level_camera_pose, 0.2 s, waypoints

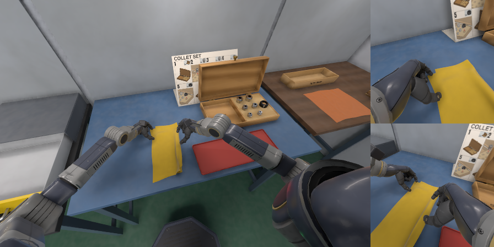R -25 556 390, -48 87 -13, -26 0 96, 34, tips 15 13 124, 16 80 125, 6 44 74, -10 40 66, -21 39 59. L -183 630 463, 48 87 13, 23 2 -97, 36, tips 16 -12 124, 15 -81 125, 7 -44 75, -10 -40 66, -21 -39 60. Base. Head -14 50. Camera 644, 0 76 64, 100 0 0
R494639348452587487474500596034t500500500i500500500m500500500r500500500l500500500 L454657366548587513523502403036t500500500i500500500m500500500r500500500l500500500 B500500500 E500500

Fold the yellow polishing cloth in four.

R494639348452587487474500596033 L454655365548587513523502403033t498498500i500501500l499500500 E501500
